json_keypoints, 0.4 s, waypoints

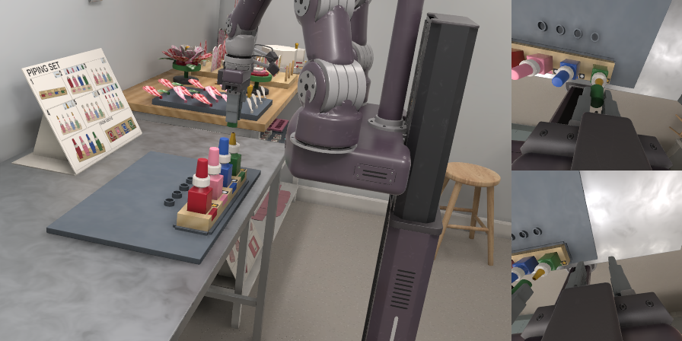R 350 -292 209, 0 1 -100, 0 -100 -1, 42. L 318 -121 205, 0 1 -100, 0 -100 -1, 23. Base. Camera -22 1276 596, 18 -92 -35, -97 -22 10
{"right": {"points": [349.6, -293.0, 329.2, 349.7, -261.0, 209.5, 349.4, -322.7, 208.9]}, "left": {"points": [318.3, -122.1, 325.4, 318.1, -142.5, 205.1, 318.3, -99.1, 205.6]}, "base": [0.0, 0.0, 0.000]}

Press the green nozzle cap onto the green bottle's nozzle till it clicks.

{"right": {"points": [352.0, -300.7, 328.1, 352.1, -269.9, 208.0, 351.8, -331.7, 208.1]}, "left": {"points": [315.2, -127.8, 315.7, 314.4, -144.0, 195.6, 314.5, -110.6, 195.8]}}
